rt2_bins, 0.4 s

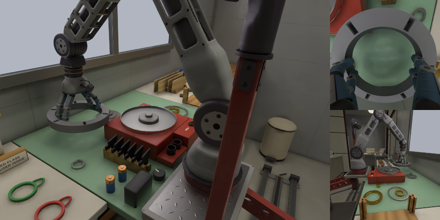R 810 56 106, 0 0 -100, 1 100 0, 126, tips 17 -76 139, 18 69 149, -18 68 149, -18 -76 146. Base. Camera 182 518 486, 44 -79 -43, -85 -52 6

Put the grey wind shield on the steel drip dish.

0 83 89 139 128 128 128 0 129 128 128 128 128 128 128 128 128 128 128 128 128 128 128
